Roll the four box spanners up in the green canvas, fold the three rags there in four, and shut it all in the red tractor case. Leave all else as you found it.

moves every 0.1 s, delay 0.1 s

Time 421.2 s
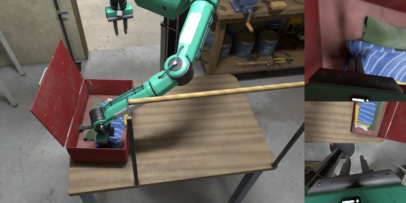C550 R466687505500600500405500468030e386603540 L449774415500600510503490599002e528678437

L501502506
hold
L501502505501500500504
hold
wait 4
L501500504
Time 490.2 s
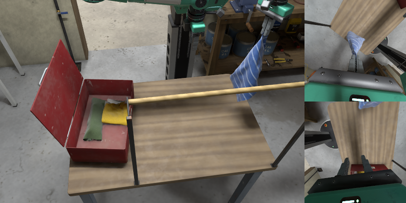C550 R545680473504600500515500401039e452609467 L607653457500600500440500580002e686617501

R509503500501501491500 L498499502500488500500
R510504500501501489500 L498500502500486500500
R511504500500500488500 L498499502499484500500
R512504500500501488500 L498499503499484500500
R512503500501501488500 L498499503500484500500
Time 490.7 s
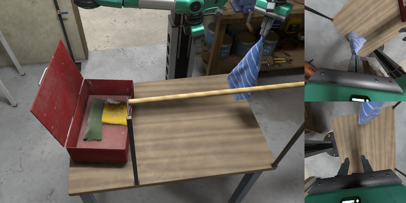C550 R550682472522598501514498401039e447615468 L606653458500600500422501563002e686616500

R512503499501501488500 L499499503500484500500
R512503499501501488500 L498499502500484500500
R512503500501501488500 L498499502500485501500e498495500
R512503500501501488500 L498499502500485501500
R512503500501501488500e493514503 L498499503499484500500
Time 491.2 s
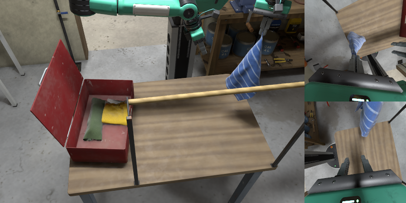C550 R556684471542591503511498401039e442623470 L605653458500600500407500538002e685615501

R512503500501501488500e491512504 L498499503500484500500
R511503500501501488500e493515504 L498499503500484500500
R511503500502501488500 L499499502500484500500
R512502499502501488500 L498499502500484500500
R512502499501501488500 L498500503500484500500
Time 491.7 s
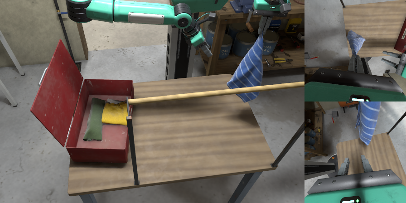C550 R562686470561579504509498400039e437631472 L604653459500600500400500509002e685613501

R512502499501501488500 L498499503499484500500
R511502500501501488500 L499499502499485500500
R510502500501501489500 L499499502500486500500
R509501500502501490500 L499499502500487501500
R508501500502501492500 L499499502500489501500
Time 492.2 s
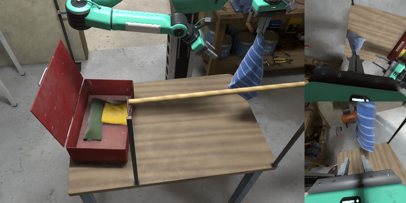C550 R568687469576565504507499400039e435639474 L603653460500600500402500481002e684611501

R506501500501501494500 L499499502500491500500
R505500501500500495500 L499499502500494500500
R503499502500500497500 L500499502500496500500
hold
hold
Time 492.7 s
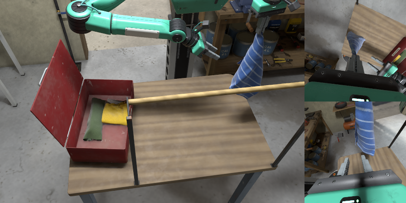C550 R570688469582558505506500400039e434644474 L602653460500600500405500469002e684611501

hold
hold
R501500501
hold
L501499502
R501499501
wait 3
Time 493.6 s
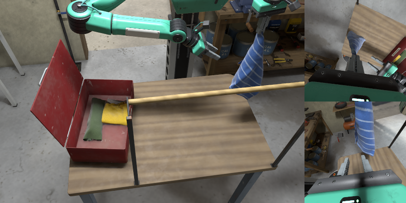C550 R571688469581558505506500400039e435644474 L603653460500600500405500469002e685611501

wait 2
L500500502
hold
R502500502
R505500502
R511502503500501499496e511500492
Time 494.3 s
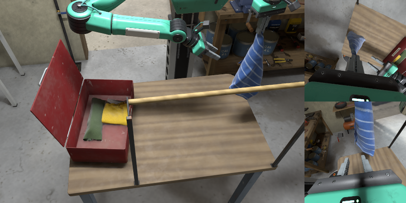C550 R571688469582558505506500400039e435644474 L602653460500600500405500469002e685611501

R517503503
R522504503500502500494
R524505504
R525505504500502500497
R525505504
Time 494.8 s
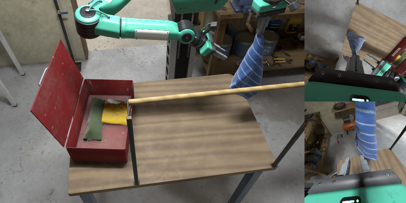C550 R580690470582557503504500400031e444646468 L603653460500600500405500469002e685611501

R524505504499502500496
R522505504e524511490
R519504504500501500500e520506491
R513502502500501500500
R507501501
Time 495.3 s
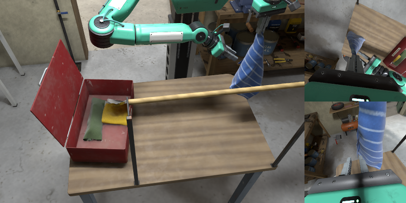C550 R592693471582557501501500400024e456652462 L603653460500600500405500469002e685611501

R502499502 L499498501
hold
hold
hold
hold
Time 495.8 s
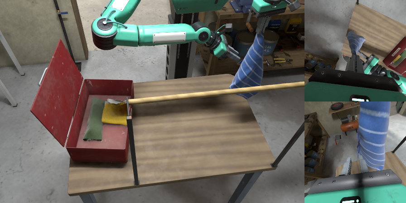C550 R594694471582558500501500400024e458653461 L603653460500600500405500469002e685611501

hold
R501501500
R503503499
R506505498
R508506498
R509507499
R510507500
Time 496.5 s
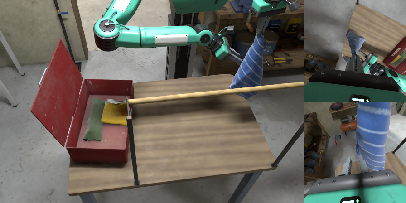C550 R596695470582557500501500400024e460655461 L603653460500600500405500469002e685611501

R510507501
R511508501
R510507501
R508506501
R505503502
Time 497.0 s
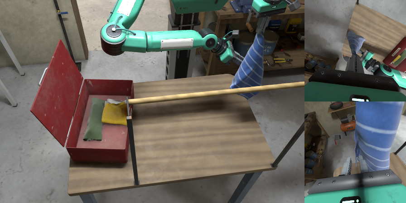C550 R602700470582558501501500400024e466659460 L603653460500600500405500469002e685611501

R502501502
hold
hold
hold
hold
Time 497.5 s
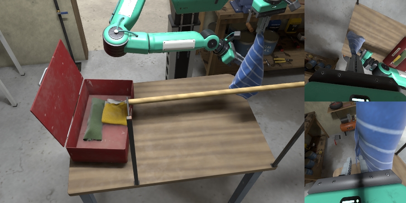C550 R604701470582558500501500400024e467660460 L603653460500600500405500469002e685611501

hold
hold
hold
hold
hold
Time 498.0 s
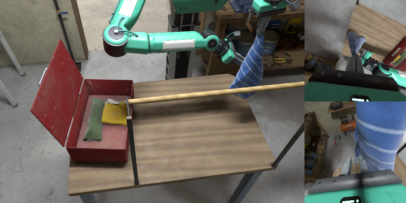C550 R604701470582558500501500400024e467660460 L603653460500600500405500469002e685611501

hold
hold
hold
hold
hold
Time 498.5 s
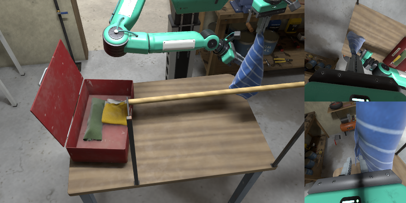C550 R604701470582558500501500400024e467660460 L603653460500600500405500469002e685611501

hold
hold
hold
hold
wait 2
R499499501500500500494
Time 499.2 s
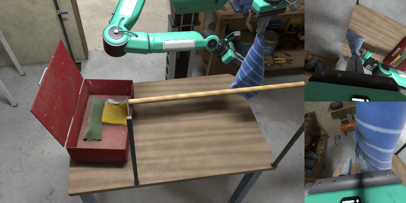C550 R604701470582558500501500400024e467660460 L603653460500600500405500469002e685611501

hold
hold
hold
R500500502500500500494
hold
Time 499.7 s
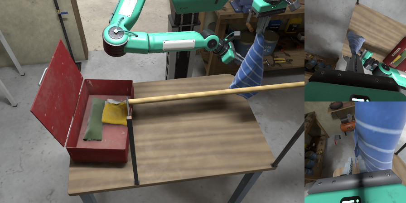C550 R603701470582558500501500400018e467660460 L603653460500600500405500469002e685611501

R500499501500500500495
hold
hold
R499499502500500500497
hold
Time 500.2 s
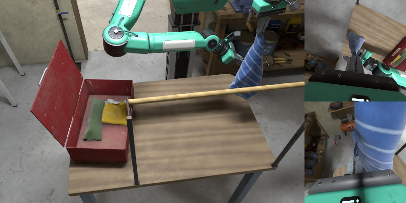C550 R604701470582558501501500400005e467660460 L603653460500600500405500469002e685611501

hold
R500500501
hold
R500499501500500500504
hold
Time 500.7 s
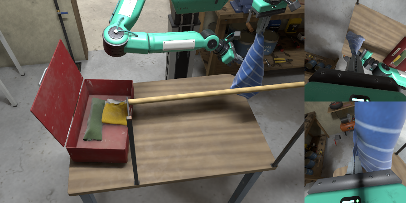C550 R604701470582558501501500400002e467660460 L603653460500600500405500469002e685611501

hold
hold
hold
hold
hold
hold
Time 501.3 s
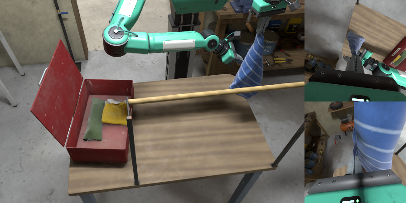C550 R604701470582558501501500400002e467660460 L603653460500600500405500469002e685611501

hold
hold
hold
hold
hold
R497499502 L500500502500498500500
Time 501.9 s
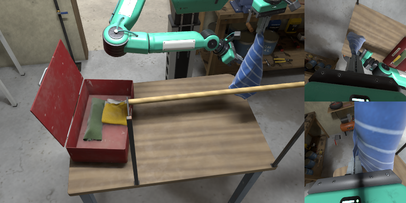C550 R604701470582558501501500400002e467660460 L603653460500600500405500469002e685611501

R493499501e495495501 L501501502500495500500
R488499501500499501500e490490501 L502503502499492501500
R483499501500499502500e487488502 L503505503499489502500
R479499501500499502500e483485503 L505507503500486502500
R476498500499498503500 L506507503500484503500
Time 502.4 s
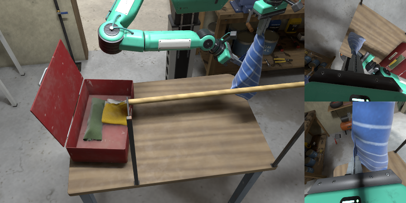C550 R598701470581559501501500400002e463657460 L604655461498600499410498456002e686611503

R476498500500498503500 L506508503500483503500e509503508
R477498499500498504500 L506509504500483503500
R479498498500498505500 L506511504500483503500
R481498497500498506500 L506513504501483503500
R483498496499498506500 L506514503501483503500
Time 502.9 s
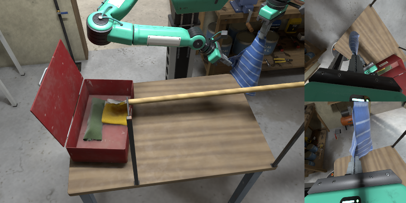C550 R586700468576564504505500400002e454649463 L607660462493600499428494431002e691614507

R484498496499498506500 L506514503501484503500
R484498496500498506500e494485502 L506514504501484503500
R484498496500498506500 L506515504501483503500
R485497496499498506500 L506515504501483503500
R487497496499499507500 L505516504502483503500
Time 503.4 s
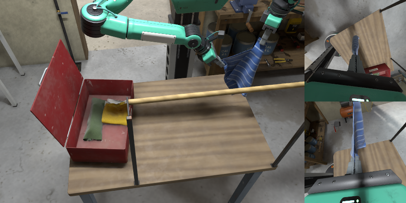C550 R577699465569572506508500400002e449641464 L611669463488599498453493412002e696618511

R489496496499499507500 L504518503502483503500
R491496496499498507500 L503520503502483503500
R492495496499498507500 L503520503502484502500
R493495496499499508500 L503519503502484502500e504507504
R493495495499499508500 L503520503502483502500e504507504
